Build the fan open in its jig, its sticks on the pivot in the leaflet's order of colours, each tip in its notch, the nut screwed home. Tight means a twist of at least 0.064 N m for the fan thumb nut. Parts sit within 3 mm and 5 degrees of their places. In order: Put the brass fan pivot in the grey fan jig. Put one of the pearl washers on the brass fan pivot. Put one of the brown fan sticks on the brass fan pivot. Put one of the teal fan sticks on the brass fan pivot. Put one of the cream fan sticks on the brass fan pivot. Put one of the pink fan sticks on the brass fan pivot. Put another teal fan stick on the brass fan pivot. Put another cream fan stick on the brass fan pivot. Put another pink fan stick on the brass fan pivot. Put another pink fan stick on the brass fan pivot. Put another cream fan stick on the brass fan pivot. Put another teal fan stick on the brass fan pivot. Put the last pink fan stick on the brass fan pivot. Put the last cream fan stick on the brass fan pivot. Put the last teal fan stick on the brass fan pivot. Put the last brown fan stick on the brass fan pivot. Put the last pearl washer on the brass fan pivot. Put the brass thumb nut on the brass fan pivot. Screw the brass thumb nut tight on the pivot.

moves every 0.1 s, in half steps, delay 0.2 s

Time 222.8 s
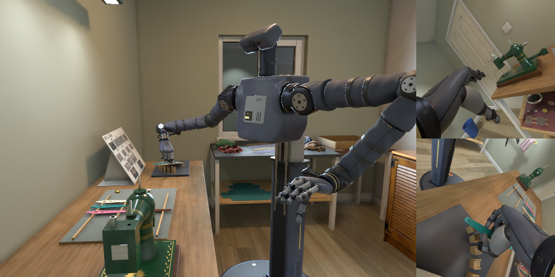C509 R443595631499600501542501409008t517529606i518560607m506543571r490541563l479540557e505534656 L555576421440570460558572538096t515512623i521394624m504394625r487393622l472396602e632495419

R513502591502490499500
R510502578502492499500
R507502555502494499500
R506502532502496499500
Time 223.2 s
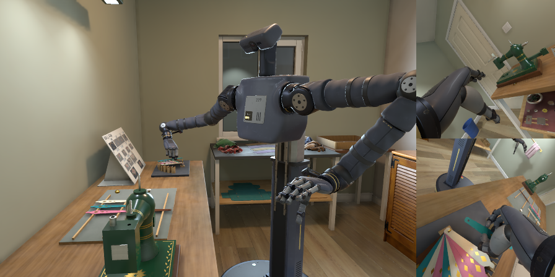C509 R446596652499600500549501413008t517529606i518560607m506543571r490541563l479540557e505532657 L555576421440570460558572538096t515512623i521394624m504394625r487393622l472396602e632495419

R503502516
hold
R500500500
hold
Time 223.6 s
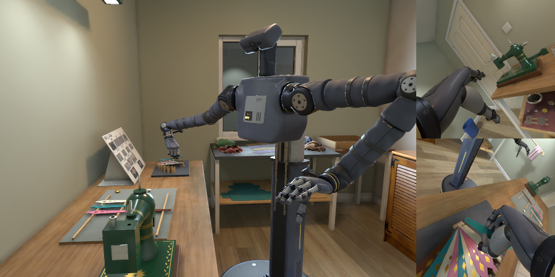C509 R447596658499600501551501414008t517529606i518560607m506543571r490541563l479540557e503530657 L555576421440570460558572538096t515512623i521394624m504394625r487393622l472396602e632495419

hold
R501506502501500502500
R500510503503500503500
R500512503
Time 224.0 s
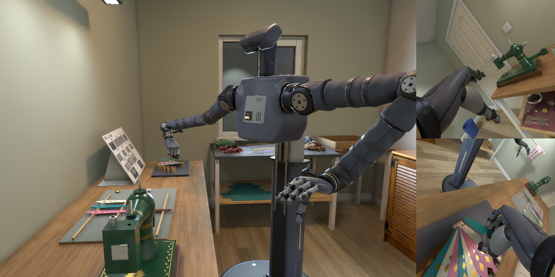C509 R447596658499600501551501414008t517529606i518560607m506543571r490541563l479540557e503530657 L555576421440570460558572538096t515512623i521394624m504394625r487393622l472396602e632495419

R498512501501500504500
R498510501
R500508500
R500506500e497494503
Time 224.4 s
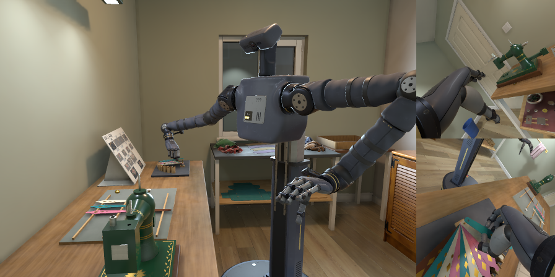C509 R446599659496600502551504414008t517529606i518560607m506543571r490541563l479540557e504531657 L555576421440570460558572538096t515512623i521394624m504394625r487393622l472396602e632495419

R500506500
R500506500
R500508500
R500508500
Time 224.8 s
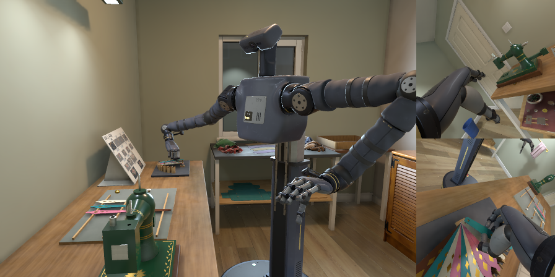C509 R446600659496600502551504414008t517529606i518560607m506543571r490541563l479540557e504530657 L555576421440570460558572539096t515512623i521394624m504394625r487393622l472396602e632495419

R500506500
R500506500
R500508500
R500508500
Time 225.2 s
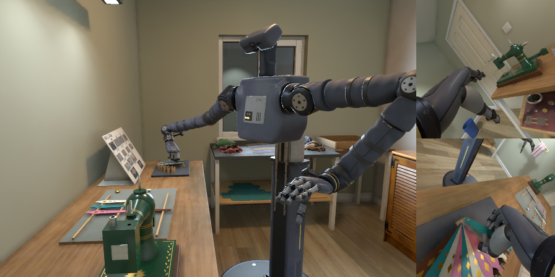C509 R446602659496600502551504414008t517529606i518560607m506543571r490541563l479540557e503531657 L555576421440570460558572538096t515512623i521394624m504394625r487393622l472396602e632495419

R500506500
hold
hold
hold
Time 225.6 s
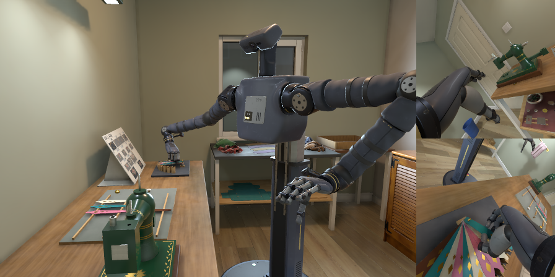C509 R446603659496600502551504414008t517529606i518560607m506543571r490541563l479540557e503532656 L555576421440570460558572538096t515512623i521394624m504394625r487393622l472396602e632495419

R502506499
R502510499
R500508500502500499500
hold
hold
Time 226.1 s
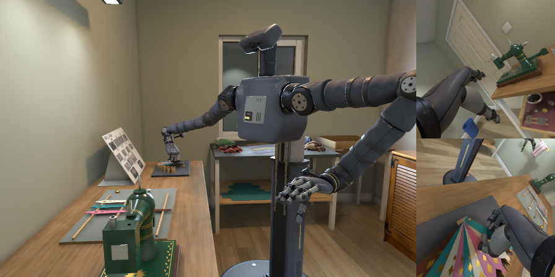C509 R446605658496600503551504414008t517529606i518560607m506543571r490541563l479540557e503532656 L555576421440570460558572538096t515512623i521394624m504394625r487393622l472396602e632495419

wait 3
Ri500499500
Rt500499500i500501500
Rt500497501i500503500
Rt500495502i500504500
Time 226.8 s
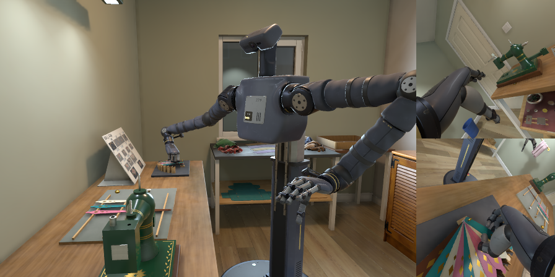C509 R446605659497600503551504414008t517529606i518560608m506543571r490541563l479540557e502532656 L555576421440570460558572538096t515512623i521394624m504394625r487393622l472396602e632495419

Rt499494501i499507500
Rt499494501i499507500m500500502r500500502l500500501
Rt499495500l500500502
Rt499496499m500500503
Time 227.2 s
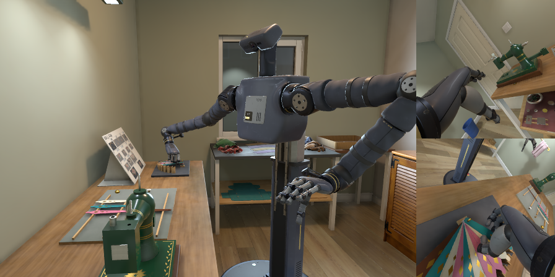C509 R446605658497600503551504414016t517524607i518566608m506543571r490541563l479540557e503532656 L556576421440570460558572539096t515512623i521394624m504394625r487393622l472396602e632495419

Rt500497499r500500501
R500496500l501500501
R500486500t501500500r500499501
R500474497t501503500
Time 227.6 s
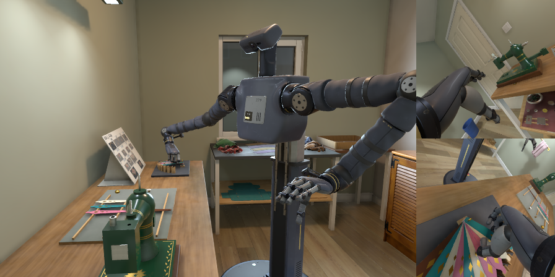C509 R446605659497600503551504414022t516519606i517569608m506543574r490541565l478540559e502532656 L555576421440570460558572538096t515512623i521394624m504394625r487393622l472396602e632495419

R498456488500502500500t501505500l500499501
R493452470500504500500t500504500
R483470436500506500500
R477490410500508500500
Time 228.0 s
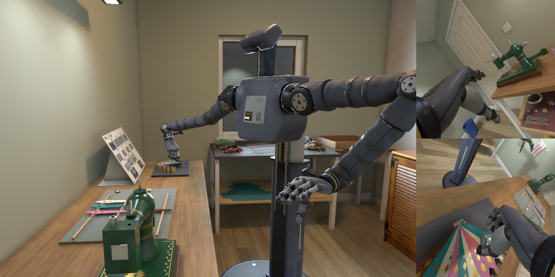C509 R446598657497600503550505414019t517523606i517569608m506543574r490540566l479539560e504531657 L555576421440570460558572538096t515512623i521394624m504394625r487393622l472396602e632495419

R475498398499508498500e489508493
R475502396499508498500e482506491
R473500397497508500500e477508488
R473500397498508501500e473508486
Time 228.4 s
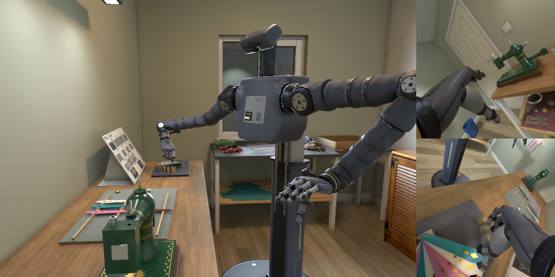C509 R441595637498600504545504411017t517524606i517569608m506543574r490540566l478539560e504532657 L555576421440570460558572539096t515512623i521394624m504394625r487393622l472396602e632495419

R473500397498510501500e470506486
R473500397497510500500
R472500395497508500500
R472500395498508501500
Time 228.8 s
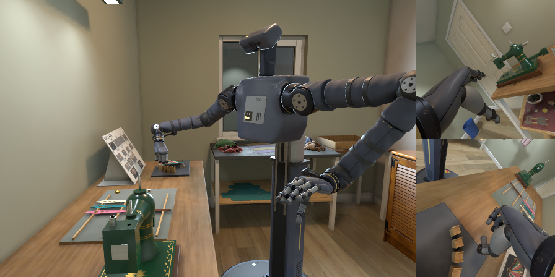C509 R436595615498600504539504408017t517524606i517569608m506543574r490540566l478539560e498533654 L555576421440570460558572538096t515512623i521394624m504394625r487393622l472396602e632495419

R473500397498510501500
R473500397498510501500
R473502397498510501500
R472500395497508500500
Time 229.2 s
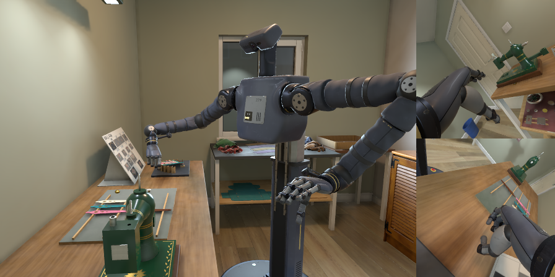C509 R430595593499600504533504406017t517524606i517569608m506543574r490540566l478539560e489535648 L555576421440570460558572539096t515512623i521394624m504394625r487393622l472396602e632495419

R472500395497508500500
R473500397498510501500
R475500398498510501500
R473500397498508501500
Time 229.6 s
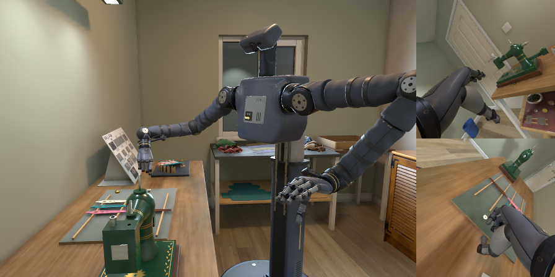C509 R424596570499600503527503404017t517524606i517569608m506543574r490540566l478539560e480543637 L555576421440570460558572538096t515512623i521394624m504394625r487393622l472396602e632495419

R473500397498508501500
R473500397498508501500
R475500398498508501500
R475500398498510501500
